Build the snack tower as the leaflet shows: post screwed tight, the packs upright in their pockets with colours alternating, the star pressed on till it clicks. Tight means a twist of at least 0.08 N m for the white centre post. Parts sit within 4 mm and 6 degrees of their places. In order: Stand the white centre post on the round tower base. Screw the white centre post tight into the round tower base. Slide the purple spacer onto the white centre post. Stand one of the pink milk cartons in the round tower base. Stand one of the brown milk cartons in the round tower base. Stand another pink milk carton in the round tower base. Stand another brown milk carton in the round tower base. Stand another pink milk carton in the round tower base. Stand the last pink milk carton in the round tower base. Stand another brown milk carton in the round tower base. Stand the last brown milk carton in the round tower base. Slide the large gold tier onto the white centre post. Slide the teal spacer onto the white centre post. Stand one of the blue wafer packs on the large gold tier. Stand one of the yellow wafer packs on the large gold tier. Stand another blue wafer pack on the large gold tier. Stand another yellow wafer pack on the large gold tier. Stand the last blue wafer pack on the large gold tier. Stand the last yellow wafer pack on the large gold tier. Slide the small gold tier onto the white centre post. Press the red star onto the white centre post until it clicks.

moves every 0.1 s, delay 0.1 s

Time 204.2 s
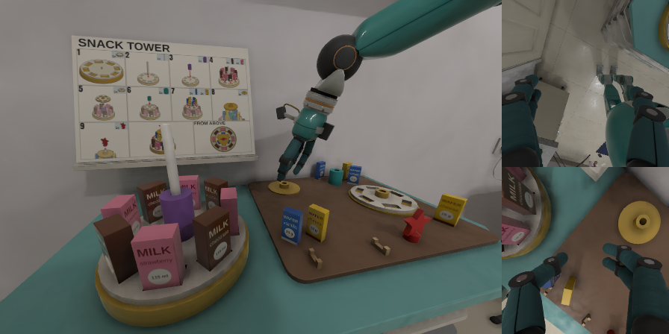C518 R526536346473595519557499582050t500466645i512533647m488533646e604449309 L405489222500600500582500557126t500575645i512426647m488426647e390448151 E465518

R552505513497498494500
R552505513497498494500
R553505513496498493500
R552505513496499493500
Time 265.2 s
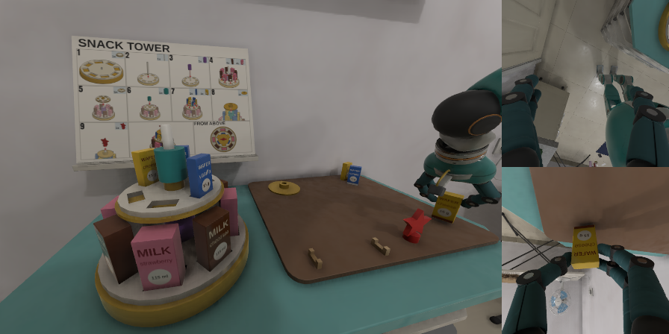C518 R615548337553579531451500587029t500476645i512524647m488520646e627452284 L405489222500600500582500557126t500575645i512426647m488426647e390448151 E465518

R451491500499497501500
R445494501499496500500
R444495501499496500500
R444494501500496501500
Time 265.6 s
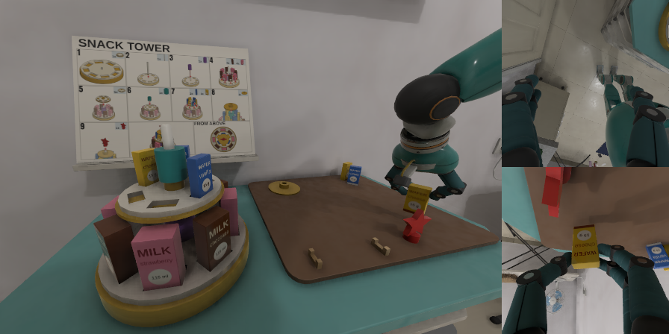C518 R594544337551580532447501585029t500476645i512524647m488520646e622453294 L405489222500600500582500557126t500575645i512426647m488426647e390448151 E465518

R445494500500497501500
R445494498499497501500
R445494496499496501500e458499531
R446493491499496501500
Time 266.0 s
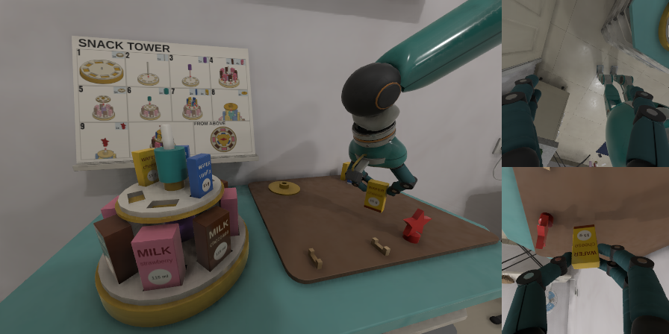C518 R570542336548581534442500582029t500476645i512524647m488520646e607455309 L405489222500600500582500557126t500575645i512426647m488426647e390448151 E465518

R447492487
R449491482499498500500
R450491478499497500500e449498517
R451490475e450496514
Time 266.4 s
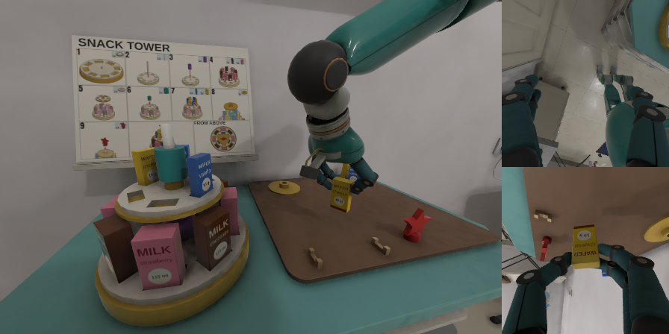C518 R547538330547581535439501579029t500476645i512524647m488520646e586454320 L405489222500600500582500557126t500575645i512426647m488426647e390448151 E465518

R452488473500497501500e448496509
R454489471499493501500
R454486471498489502500
R457486470498483502500
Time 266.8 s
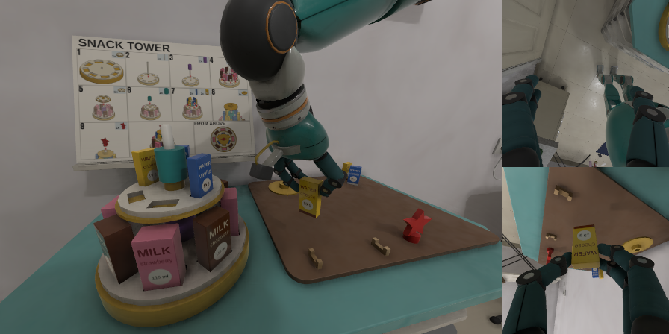C518 R525533318542582538432501573029t500476645i512524647m488520646e564453325 L405489222500600500582500557126t500575645i512426647m488426647e390448151 E465518

R457485469498478502500
R457485468498476502500e458488492
R458485468499476502500i500490497m500497499e458487488
R458485468501476501500t500509497i500489496m500496498e457489485
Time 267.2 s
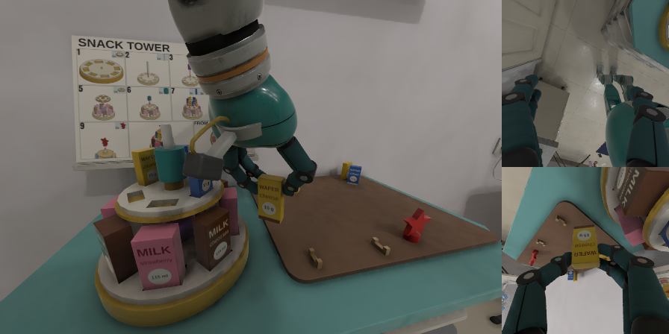C518 R506526304526584548412500547029t500476645i512524647m488520646e545449323 L405489222500600499582500557126t500575645i512426647m488426647e390448151 E465518

R457484470502476501500t500508498i500490497m500497499e458489482
R455485475502477500500t500507498m500498500e463490482
R455485484503478500500e471491483
R456484505504479500500e489491491
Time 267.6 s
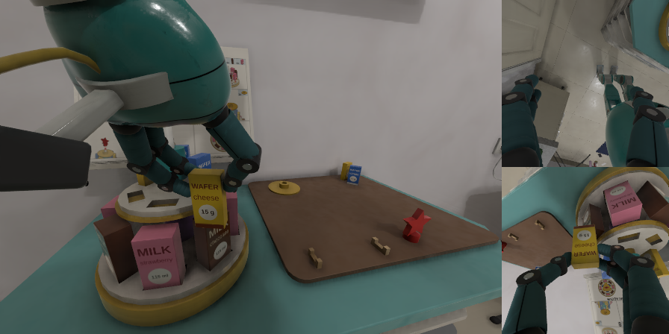C518 R486519292507582556401499513029t500476645i512523646m488520646e527444315 L405489222500600499582500557126t500575645i512426647m488426647e390448152 E465518

R461486523504481500500t500509497i500490497m500497499e505494500
R472492528503486500500t500510497i500489497m500496499
R481499523502491500500t500511496i500488496m500495498
R491502513501496500500
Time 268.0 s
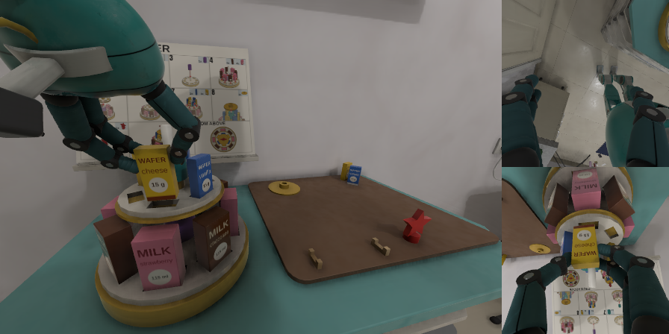C518 R471515300493579560401500489028t500476645i512523646m488520646e525442313 L405489222500600500582500557126t500575645i512426647m488426647e390448151 E465518

R497501504
hold
Rt500507498i500490497m500499500
hold
hold
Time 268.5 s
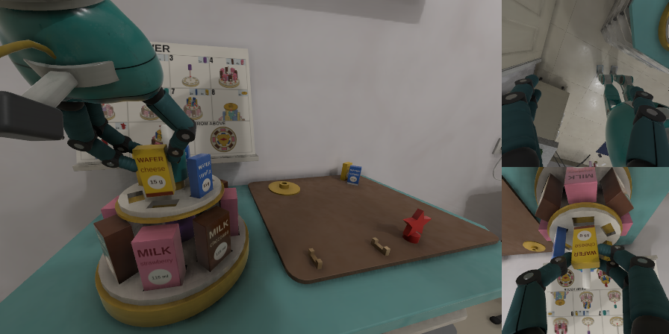C518 R469515302491579561401500487028t500476645i512524646m488519646e526443314 L405489222500600500582500557126t500575645i512426647m488426647e390448151 E465518

R500502499500501499500
R500504498499503498500
R500505498498505497500
R500505499499505496500
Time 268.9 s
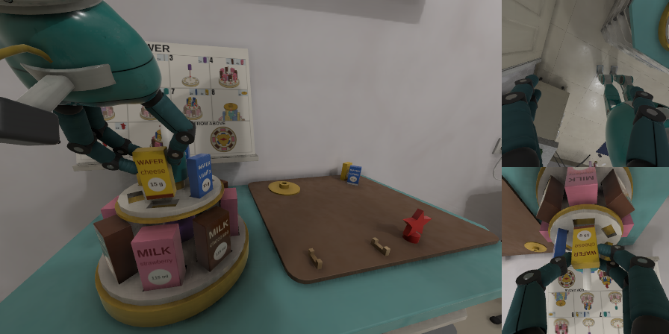C518 R469516302494579561401501489028t500476645i512524646m488519646e525443314 L405489222500600500582500557126t500575645i512426647m488426647e390448151 E465518

R499504498503503497500
R498503495507501497500
R498503495507500498500
R499504498504500499500
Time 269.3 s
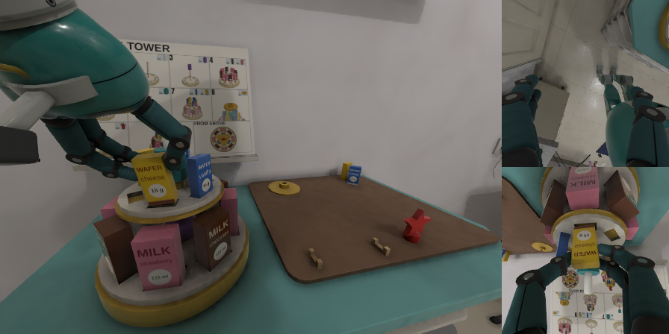C518 R469518301501577564400506494028t500476645i512524646m488519646e519445311 L405489222500600500582500557126t500575645i512426647m488426647e390448151 E465518

R500503499
R499502498
R498501499498500501500
R500500502493500502500
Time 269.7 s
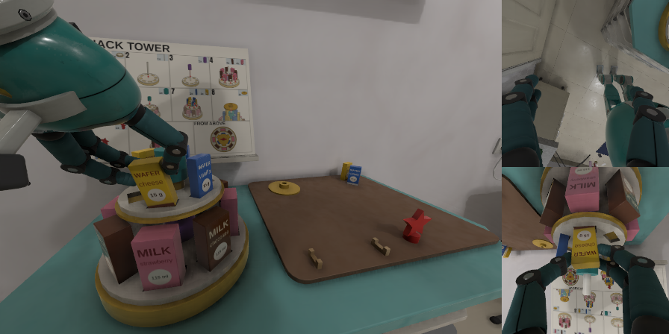C518 R469519300501575567400507494028t500476645i512524646m488519646e516445310 L405489222500600500582500557126t500575645i512426647m488426647e390448151 E465518

R502500505490500503500
R502501506490500503500
R502502506491500503500
R502502505492500503500
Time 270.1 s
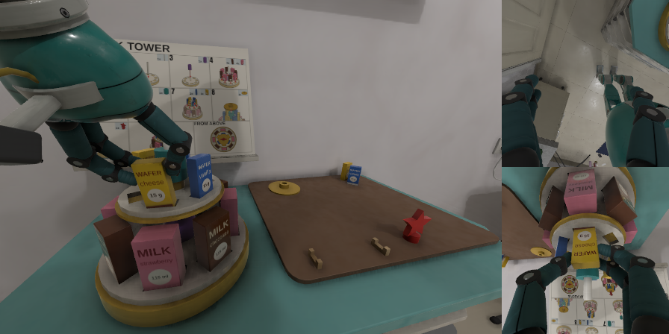C518 R469519301499582557400503493028t500476645i512524646m488519646e523446314 L405489222500600500582500557126t500575645i512426647m488426647e390448151 E465518

R502503503
R501505502498500500500
hold
hold
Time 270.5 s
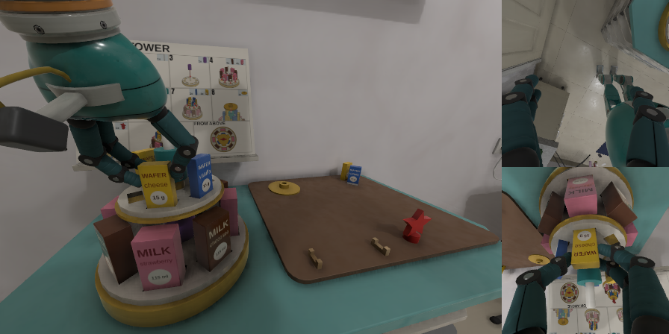C518 R469521303496586550400500493028t500476645i512524646m488519646e528448317 L405489222500600500582500557126t500575645i512426647m488426647e390448151 E465518

Rt500508498i500489497
Rt500509497i500488496m500497499
Rt500508498i500490497
Rt500503499i500496499m500499500
Rt500499500i500501500m500501500
Rt500498500i500502500m500503500
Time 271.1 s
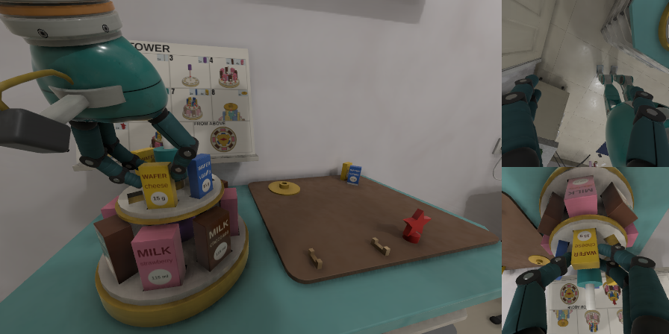C518 R469521303497586550400500493029t500476645i512524646m488519646e528448317 L405489222500600500582500557126t500575645i512426647m488426647e390448151 E465518

Rt500497500i500503500m500504500
Rt500496500i500504500m500505500
Rm500505500
Ri500501500m500506500
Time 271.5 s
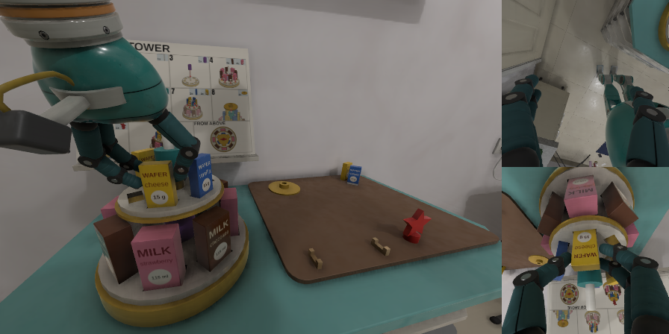C518 R470521303497586550400500493037t500472645i512528646m488523646e528448317 L405489222500600500582500557126t500575645i512426647m488426647e390448151 E465518

R500499500t500499500
R500488500
R500475500t500496500i500504500m500505500e506482496
R500462500t500493500i500506500m500507500
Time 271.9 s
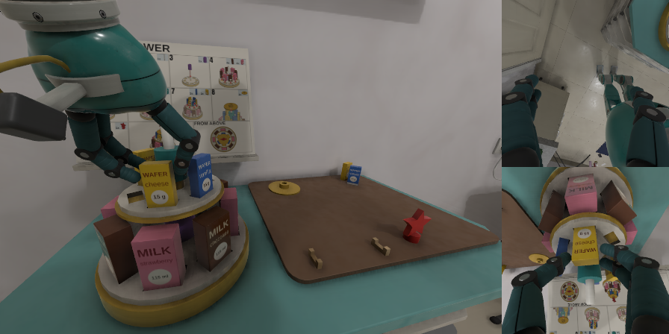C518 R470518303497586550400500493041t500470645i512529646m488528646e528447317 L405489222500600500582500557126t500575645i512426647m488426647e390448151 E465518

R500454500
R500458500
R500467501
R500482500m500501501
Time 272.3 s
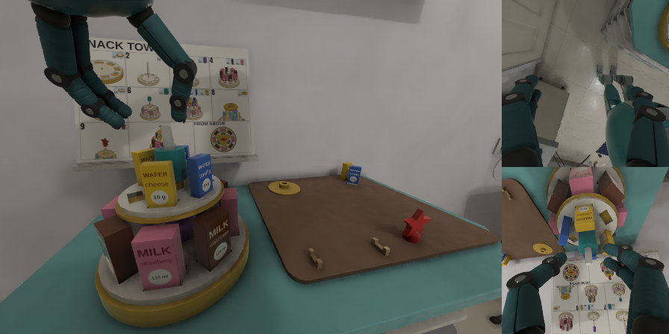C518 R470500303496586550400500493053t500464645i512534646m488535646e533437315 L405489222500600500582500557126t500575645i512426647m488426647e390448151 E465518

R500494500
hold
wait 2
R499500500500500501500
R497500501500500503500
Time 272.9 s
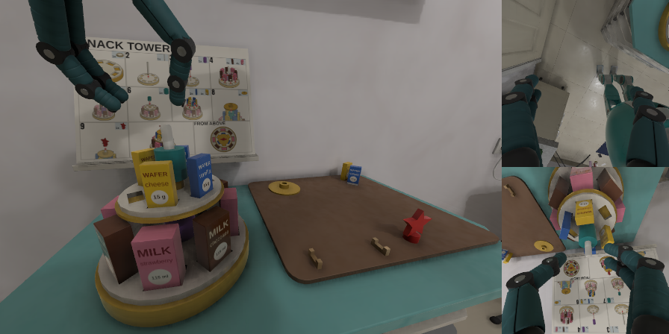C518 R470497303497586550400500493054t500464645i512534646m488536647e534435314 L405489222500600500582500557126t500575645i512426647m488426647e390448151 E465518

R494500502500501505500
R490500503499501508500e504499501
R486500504499502511500e506497501
R483498505499502514500e507501503
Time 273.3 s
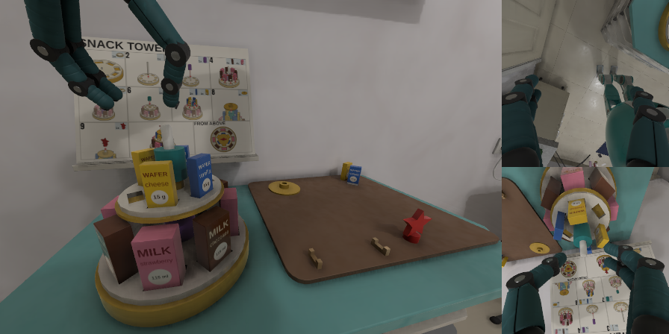C518 R467497304491586550400492494054t500464645i512534646m488535647e535435314 L405489222500600500582500557126t500575645i512426647m488426647e390448151 E465518

R480496505498501517500e509502504
R477495506497501519500e511503505
R474493506496501521500e512503505
R472488505495501524500e513502504
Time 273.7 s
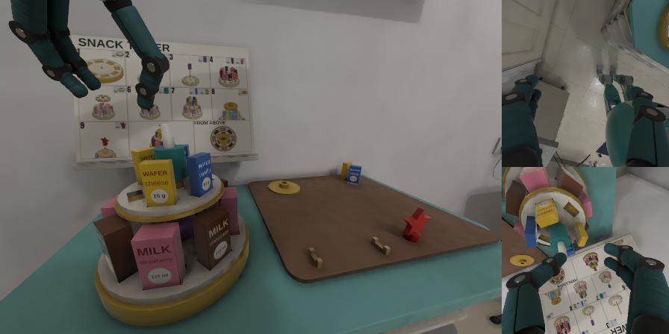C518 R458495306471583548405468498054t500464645i512534646m488535647e538435316 L405489222500600500582500557126t500575645i512426647m488426647e390448151 E465518

R473486504494499525500e516504506
R473482503494498526500e517504506
R473478501493496526500e517504505
R475473498492494527500e519504505
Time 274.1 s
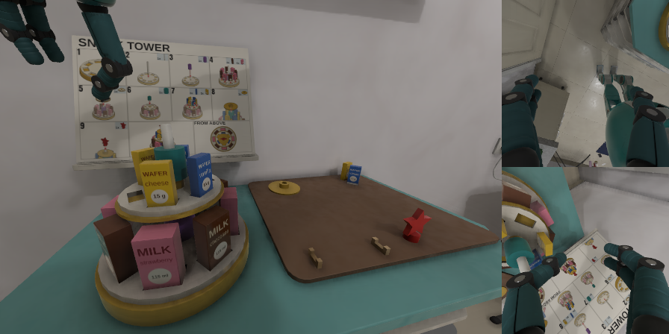C518 R445488308442570541423436502054t500464645i512534646m488535647e544436318 L405489222500600499582500557126t500575645i512426647m488426647e390448151 E465518

R480472494491492526500e520505505
R484472491490490525500e520506505
R489469487490487524500e522505504
R496473482490484521500e522507504
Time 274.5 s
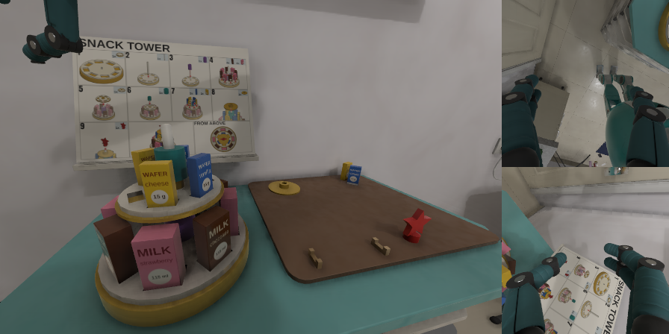C518 R434475305415547525453412505054t500464645i512534646m488535647e552438320 L405489222500600500582500557126t500575645i512426647m488426647e390448151 E465518

R502474478491482518500e523506503
R509478474491480514500e523506502
R516485471491478510500e524507502
R522491470493477507500e523507501
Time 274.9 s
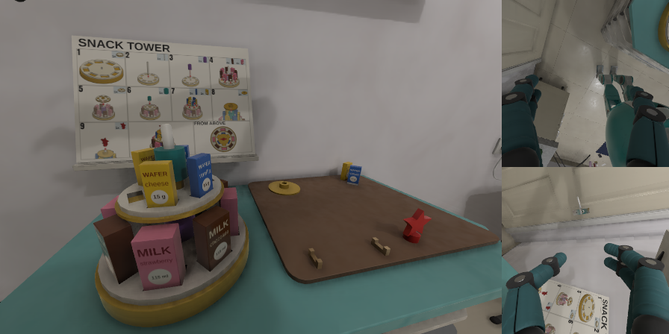C518 R435464295403523496476403509054t500464645i512534646m488535647e562440321 L405489222500600500582500557126t500575645i512426647m488426647e390448151 E465518

R526495471498476504500
R529499474505476501500e520502498
R532505479511476499500e517501497
R534513485516477496500e516501497
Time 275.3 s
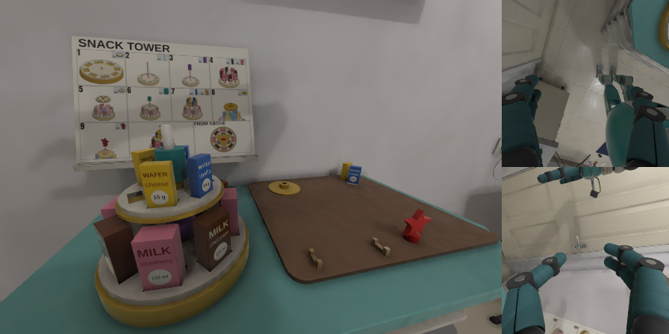C518 R446461281409517462480402504054t500464645i512534646m488535647e572442320 L405489222500600500582500557126t500575645i512426647m488426647e390448151 E465518

R536520492518479493500e515499496
R538527501519481490500e514497495
R539532509520484487500e513500496
R540534517520488484500e513500496
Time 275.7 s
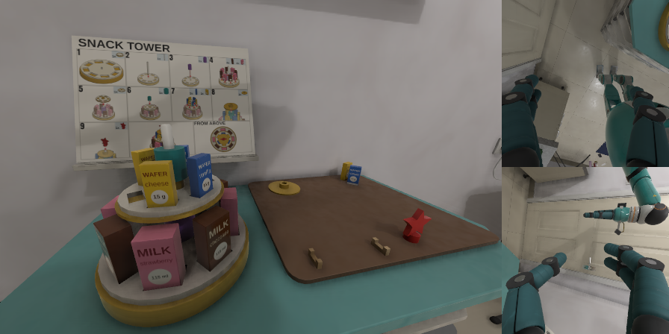C518 R463470277428538443474408472054t500464645i512534646m488535647e579441318 L405489222500600500582500557126t500575645i512426647m488426647e390448151 E465518

R541534524520491482500e512498495
R541533530520493481500e512500496
R541528535520496481500e511498495
R541525538518499481500e509498495
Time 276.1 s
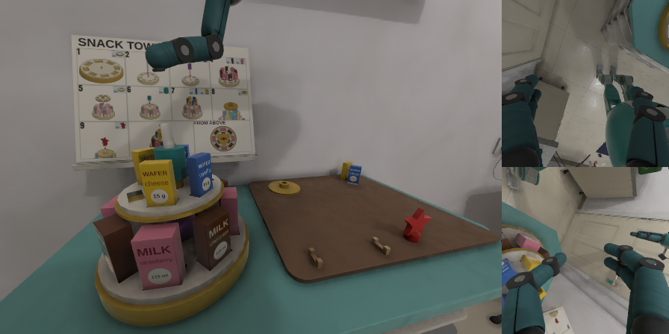C518 R481486287450570450459429443054t500464645i512534646m488535647e586442316 L405489222500600500582500557126t500575645i512426647m488426647e390448151 E465518

R540520538518501481500e509498495
R538515538517502482500e508500496
R535510536515503484500e507500497
R533508533514504485500e506500497
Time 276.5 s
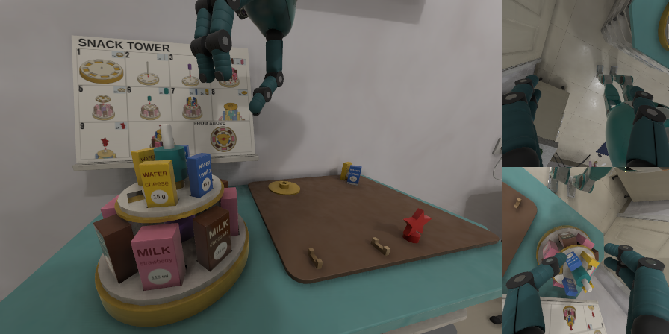C518 R500496304472592472442461429054t500464645i512534646m488535647e591442314 L405489222500600500582500557126t500575645i512426647m488426647e390448151 E465518

R530504530513505486500
R526501526511505488500
R523500521509504490500
R519500516507503492500
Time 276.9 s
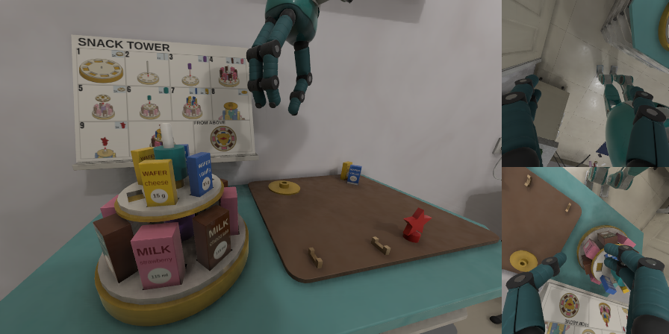C518 R514498318491599491431487429054t500464645i512534646m488535647e593441313 L405488222500600500582500557126t500575645i512426647m488426647e390448151 E465518

R513499512505503494500
R508499508503502496500
R504499504
R501500501501500500500
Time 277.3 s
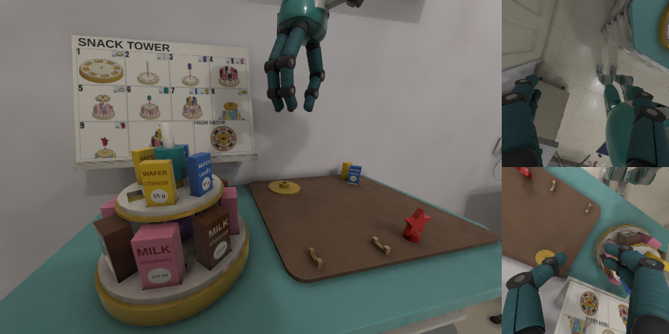C518 R520498324500600499427499431054t500464645i512534646m488535647e594441312 L405488222500600500582500557126t500575645i512426647m488426647e390448151 E465518

hold
hold
hold
R509505508501494499500t500502500i500499500m500498499
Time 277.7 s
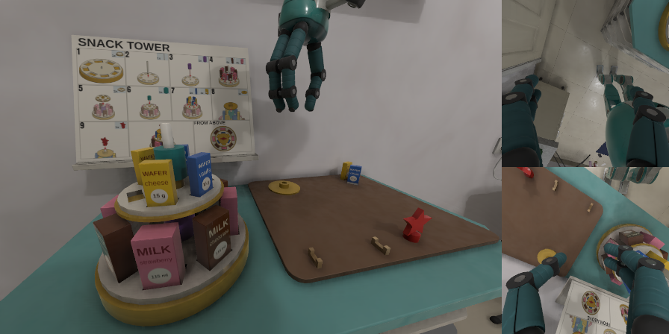C518 R521498325500600500427500431054t500464645i512534646m488535647e595441312 L405488222500600500582500557126t500575645i512426647m488426647e390448151 E465518

R520511518503487497500t500505500i500496500m500495499
R530517527504481496500t500502500i500499500m500498500
R535520532504477495500t500499500i500501500m500501500
R538521534505475494500
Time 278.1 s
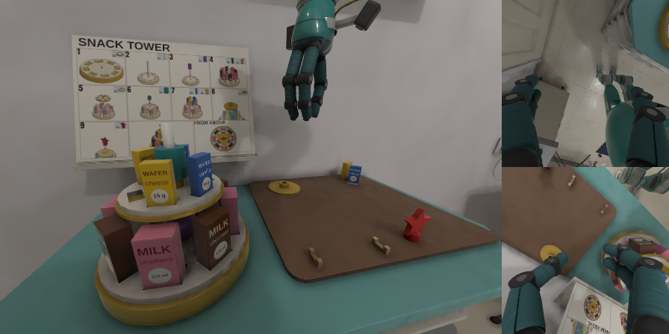C518 R529502332503600504441505420048t500467645i512532646m488532646e599444311 L405488222500600500582500557126t500575645i512426647m488426647e390448151 E465518

R538521533505474493500m500501500
R537521533504475492500
R537521533503475492500
R537521534503475492500
